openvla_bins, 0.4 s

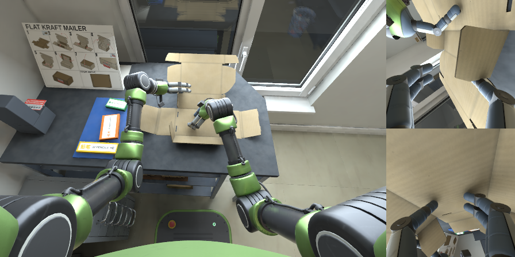R 5 -42 863, -50 36 79, -31 78 -55, 48, tips 0 -33 145, 12 33 146, -12 32 147. L -42 -181 859, 90 -3 44, -44 -2 90, 68, tips 0 44 146, 12 -41 146, -12 -41 146. Base. Head 0 60. Camera 1570, 0 -50 -87

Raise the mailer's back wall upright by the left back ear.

128 128 128 128 128 128 139 128 127 128 128 129 128 128 128 128 126 156 105 162 132 137 133 128 127 128 128 128 128 128 128 128 128 128 128 128 128
